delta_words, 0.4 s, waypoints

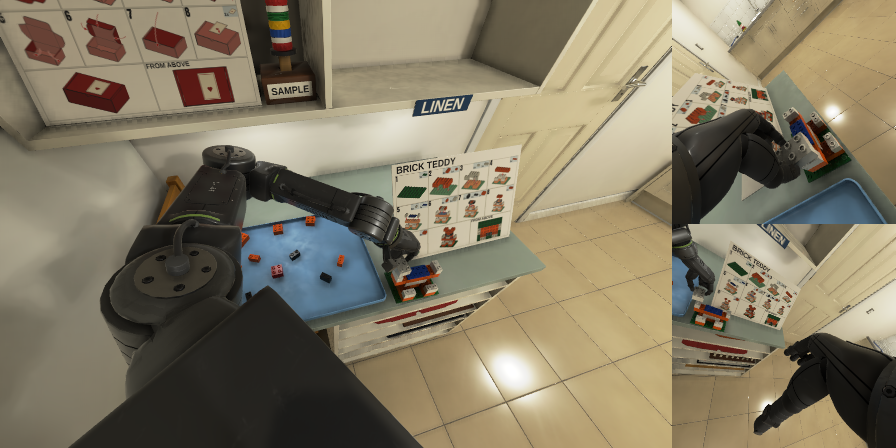R 380 245 -23, 0 100 0, 34 0 94, 81, tips 13 -10 103, 18 89 104, 3 90 105, -11 90 102, -24 88 86. L 158 480 297, -1 100 0, -95 -1 -32, 14, tips 12 -20 104, 12 -58 105, 5 -37 55, -8 -34 50, -18 -33 45. Base. Head 43 49. Camera 611, 0 75 66, 100 0 0

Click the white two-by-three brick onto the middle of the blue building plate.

R right 0 tipaway 0t500500500 L right 59 down 13 away 4 cw 7 close 14t504471488i506530487m500499497r499499498l500499499 B500500500 E499500
